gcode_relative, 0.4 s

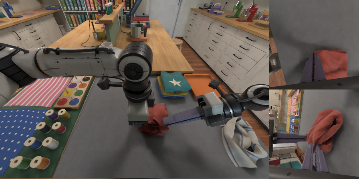R 324 -121 907, -1 85 -53, 1 -53 -85, 7. L 326 -13 896, 0 -4 -100, 100 1 0, 4. Base. Head 0 46. Camera 151 0 1257, 70 0 -72, 0 -100 0

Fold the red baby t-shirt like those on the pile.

T1 G91 G1 X11.9 Y-7.2 Z17.4
T2 G91 G1 X12.5 Y5.3 Z25.0 A-4.0 B-0.1 C0.0 S6.4
